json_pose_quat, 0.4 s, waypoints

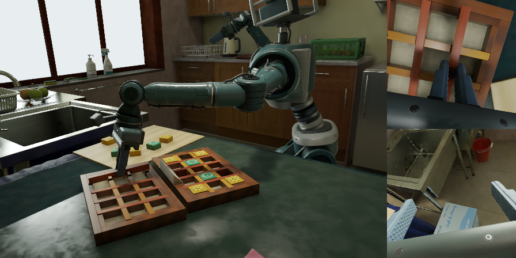R 401 -317 351, 84 16 -51, 12 -99 -11, 110. L 411 693 55, 20 18 -96, 67 -74 0, 11. Base. Camera -9 1340 391, 30 -91 -30, -95 -30 -4
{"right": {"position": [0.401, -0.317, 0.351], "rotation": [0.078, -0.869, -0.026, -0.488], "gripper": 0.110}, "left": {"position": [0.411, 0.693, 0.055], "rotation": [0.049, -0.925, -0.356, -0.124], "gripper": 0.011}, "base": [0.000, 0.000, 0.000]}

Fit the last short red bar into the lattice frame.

{"left": {"position": [0.412, 0.695, 0.049], "gripper": 0.000}}
